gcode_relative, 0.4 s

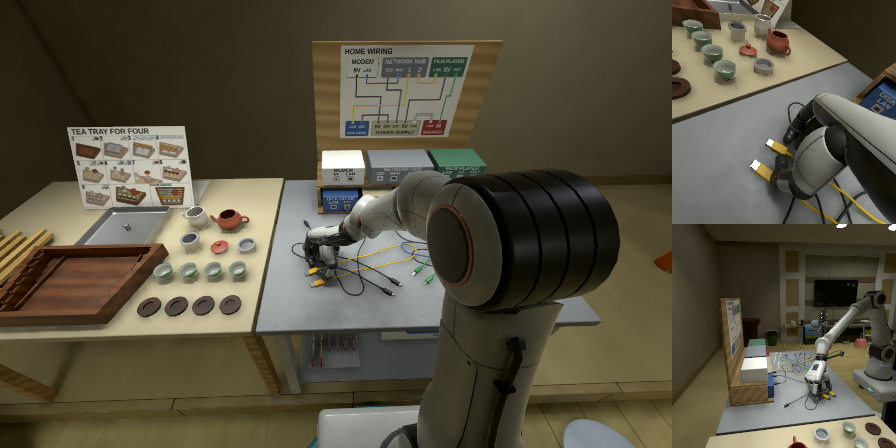R 533 197 -1, -24 20 -95, 84 53 -10, 10, tips 24 44 155, 25 89 156, 9 61 105, -14 57 94, -31 55 85. Base. Head -2 42. Camera 25 154 651, 74 -3 -67, -3 -100 0

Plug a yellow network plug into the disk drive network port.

G91 G1 X12.2 Y5.2 Z-2.5 A2.3 B-4.1 C2.2 S10.5
